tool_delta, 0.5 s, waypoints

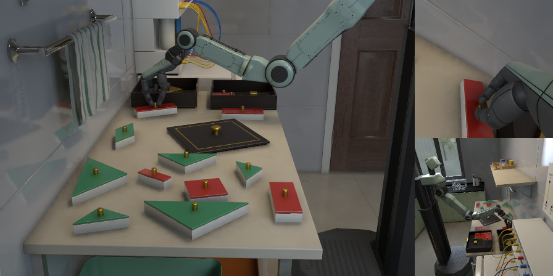R -194 483 1704, 0 100 0, -97 0 23, 0, tips 20 41 148, 22 68 150, 8 52 84, -13 48 74. Base. Camera 1332, 0 34 94, 100 0 0

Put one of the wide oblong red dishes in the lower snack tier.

R495496432500500501501t501508498i500492497m500500493r500501495
